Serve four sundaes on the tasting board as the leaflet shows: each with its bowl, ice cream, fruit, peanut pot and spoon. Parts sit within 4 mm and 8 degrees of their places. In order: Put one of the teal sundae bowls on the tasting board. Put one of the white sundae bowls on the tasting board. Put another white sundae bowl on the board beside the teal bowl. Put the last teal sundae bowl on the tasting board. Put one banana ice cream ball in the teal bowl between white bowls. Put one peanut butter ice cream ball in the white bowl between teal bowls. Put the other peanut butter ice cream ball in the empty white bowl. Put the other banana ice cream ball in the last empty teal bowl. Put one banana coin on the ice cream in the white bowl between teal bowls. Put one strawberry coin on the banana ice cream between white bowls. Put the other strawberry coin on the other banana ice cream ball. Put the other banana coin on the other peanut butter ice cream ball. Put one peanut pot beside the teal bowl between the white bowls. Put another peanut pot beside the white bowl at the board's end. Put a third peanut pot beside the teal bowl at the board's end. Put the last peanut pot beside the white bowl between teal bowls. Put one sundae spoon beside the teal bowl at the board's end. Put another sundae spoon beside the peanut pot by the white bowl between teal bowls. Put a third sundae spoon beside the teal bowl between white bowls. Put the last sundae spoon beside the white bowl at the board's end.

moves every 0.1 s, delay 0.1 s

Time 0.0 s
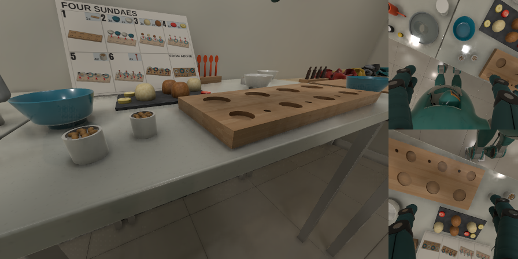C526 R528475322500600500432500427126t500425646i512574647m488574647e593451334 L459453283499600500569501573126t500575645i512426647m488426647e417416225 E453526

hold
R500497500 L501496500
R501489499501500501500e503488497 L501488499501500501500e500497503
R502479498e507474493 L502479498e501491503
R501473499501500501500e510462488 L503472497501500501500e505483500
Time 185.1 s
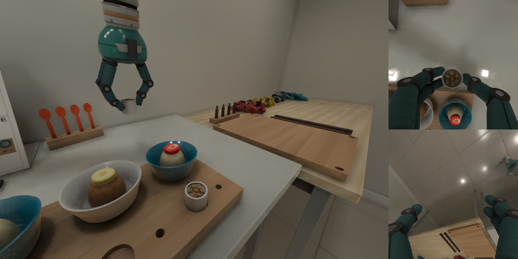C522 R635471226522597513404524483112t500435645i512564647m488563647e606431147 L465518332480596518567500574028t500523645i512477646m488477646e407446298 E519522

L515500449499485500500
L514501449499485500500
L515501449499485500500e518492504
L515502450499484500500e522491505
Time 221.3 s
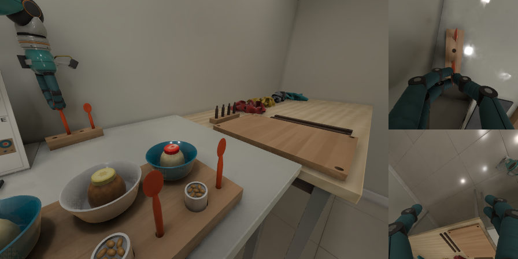C522 R635471226522597513404524483112t500435645i512564647m488563647e606431147 L396523361500600500578500437000t500506645i512492646m488495646e387454287 E519522

L500477500
L500489500
hold
hold
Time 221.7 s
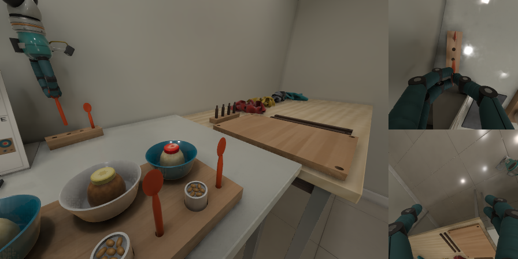C522 R635471226522597513404524483112t500435645i512564647m488563647e606431148 L396515361500600500578500437000t500506645i512492646m488495646e387452287 E519522

hold
hold
L510498492500508500500
L520495484501516500500
L524493481501518500500
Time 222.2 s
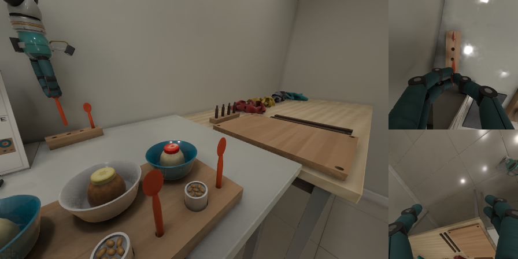C522 R635471226522597513404524483112t500435645i512564647m488563647e606431147 L399515358500600500572500431000t500506645i512492646m488495646e385450284 E519522

L523494481500518501500
L523495481500519501500
L523495482500519500500
L523495482499518499500
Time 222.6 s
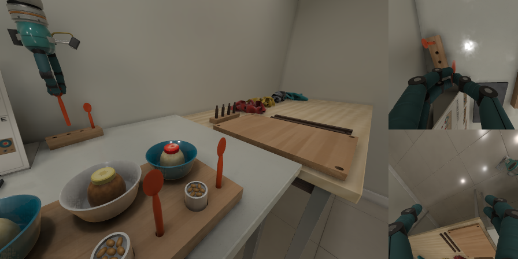C522 R635471226522597513404524483112t500435645i512564647m488563647e606431147 L410512350499600501550502413000t500506645i512492646m488495646e382449280 E519522

L524494481499518500500
L523494481500518500500
L523494482500518500500
L523495482500518500500
